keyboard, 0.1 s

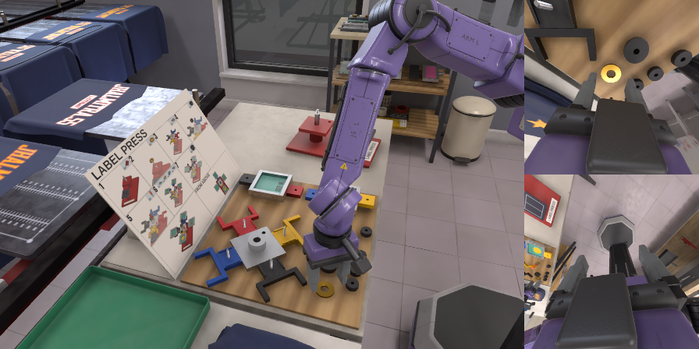R 615 303 1061, 0 100 0, 94 0 35, 94. L 110 644 510, 0 100 -1, 96 0 27, 53. Base. Camera 693, -2 59 81, 100 4 0

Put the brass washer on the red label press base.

-
